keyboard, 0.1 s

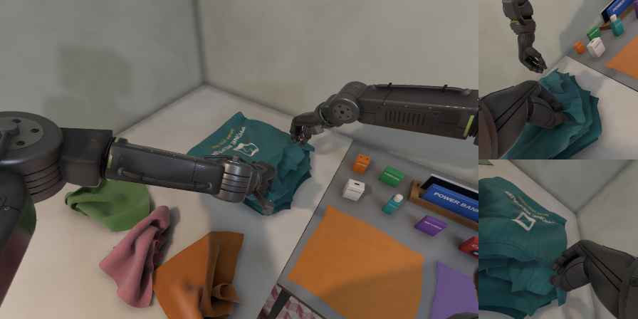R 177 432 492, 1 100 0, -54 0 84, 8, tips 13 29 104, 18 50 105, 3 50 105, -11 51 102, -24 52 92. L 69 469 346, 11 98 14, -58 18 -80, 2, tips 13 -32 105, 18 -44 106, 3 -47 104, -11 -42 103, -23 -41 92. Base. Head -12 46. Camera 1343, 0 72 69, 100 0 0

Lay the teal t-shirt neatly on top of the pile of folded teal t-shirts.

R> a1 f11 L> x2
